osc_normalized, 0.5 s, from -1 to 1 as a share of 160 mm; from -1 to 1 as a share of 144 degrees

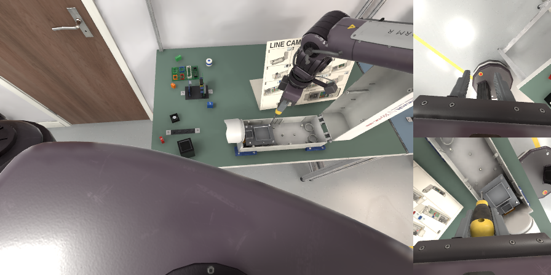R 559 -111 1052, 0 0 -100, -99 12 0, 31. L 109 539 1054, -1 0 -100, 87 -50 0, 44. Base. Head 20 66. Camera 111 23 1600, 38 14 -91, 34 -94 0

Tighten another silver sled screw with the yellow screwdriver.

[-0.017, -0.016, -0.005, 0.003, 0.001, 0.423, 1.00, 0.000, 0.000, 0.000, 0.000, 0.000, 0.000, 0.21, 0.000, 0.000, 0.000, 0.000, 0.000]
